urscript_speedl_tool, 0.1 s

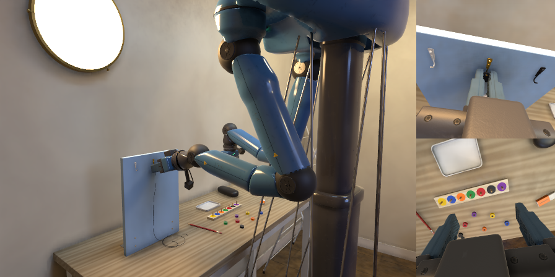R 108 342 1359, 0 100 0, 68 0 73, 94. L -190 227 996, -72 32 61, 65 0 76, 10. Camera 1323, 0 12 99, 100 0 0

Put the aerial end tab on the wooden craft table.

speedl(in_tool([0.000, 0.000, 0.000, 0.00, 0.00, 0.00]), a=5) # right
rq_move(0) # right
speedl(in_tool([0.008, 0.004, -0.021, -0.01, -0.51, -0.01]), a=5) # left
rq_move(234) # left
